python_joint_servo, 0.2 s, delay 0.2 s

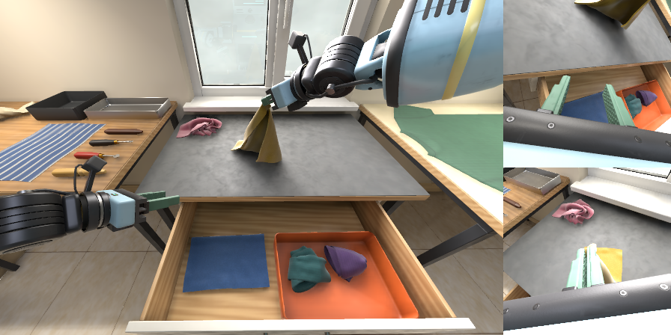R joints 164 22 -130 89 -90 16 33, 711 -46 428, 68 51 -52, 65 -75 12, 3. L joints 136 77 -113 137 48 -30 -118, 495 210 270, 62 -54 -57, -46 -84 29, 50. Torso joints 258. Base. Head 0 43. Camera 241 -1 610, 73 0 -68, 0 -100 0
right.servo_j([2.856, 0.382, -2.269, 1.549, -1.566, 0.282, 0.583])
right.gripper.move(0.003)
left.servo_j([2.378, 1.345, -1.968, 2.396, 0.843, -0.526, -2.059])
left.gripper.move(0.050)
torso.move(0.258)
base.move(0.000, 0.000, 0.000)
head.move(-0.001, 0.750)

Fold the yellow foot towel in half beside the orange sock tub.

right.servo_j([2.846, 0.463, -2.088, 1.604, -1.484, 0.508, 0.359])
right.gripper.move(0.001)
left.servo_j([2.372, 1.372, -1.992, 2.378, 0.839, -0.401, -2.169])
